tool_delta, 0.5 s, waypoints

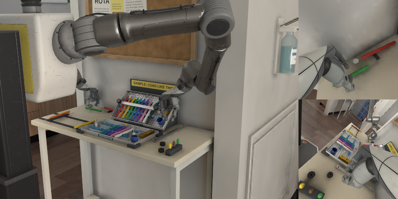R 74 429 1345, 0 100 0, -80 0 60, 6, tips 16 33 134, 18 62 135, 7 48 68, -11 46 60. L -327 520 1878, 12 99 -9, -60 0 -80, 10, tips 17 -32 122, 18 -70 124, 7 -47 81, -11 -44 71. Camera 545, 0 25 97, 100 1 0

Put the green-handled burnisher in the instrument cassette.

R500500500500500500499t500500500i500500500m500500500r500500500 L497501523500500500499t500500500i500501500m499500500r500500500
